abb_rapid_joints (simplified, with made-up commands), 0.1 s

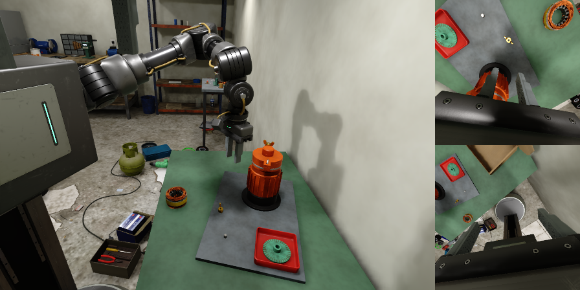R joints 167 -6 -146 82 -25 84 -171, 452 -64 1354, 0 0 -100, 0 -100 0, 110. L joints 126 56 -126 116 -77 15 23, 450 411 1002, 0 0 -100, -85 53 0, 34. Torso joints 720. Base. Camera 647 -216 1372, -33 83 -45, 92 39 4
T_ROB_R: MoveAbsJ [166.7,-5.6,-146.4,81.7,-25.3,83.5,-171.3], v10, fine, tool0;
T_ROB_R: g_MoveTo 110.0;
T_ROB_L: MoveAbsJ [125.9,56.0,-125.8,115.7,-77.4,15.0,23.0], v10, fine, tool0;
T_ROB_L: g_MoveTo 34.5;
Set_torso [719.8];
Set_base [0.0,0.0,0.0];

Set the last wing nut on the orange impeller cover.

T_ROB_R: MoveAbsJ [166.7,-5.6,-146.5,81.6,-25.3,83.6,-171.3], v10, fine, tool0;
T_ROB_L: MoveAbsJ [120.6,55.1,-125.2,119.8,-73.7,10.1,56.0], v300, fine, tool0;
